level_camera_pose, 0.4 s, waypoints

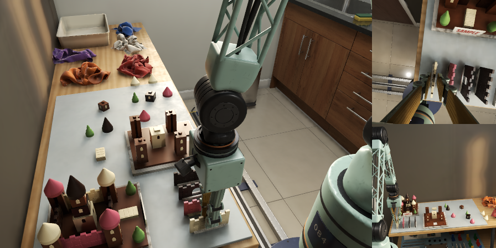R 61 612 436, 0 100 0, -27 0 96, 20. Base. Camera 1454, 0 60 80, 100 0 0
R515653359500600500473500596020 B500500500

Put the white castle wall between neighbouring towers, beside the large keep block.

R515653359500600500472500596007
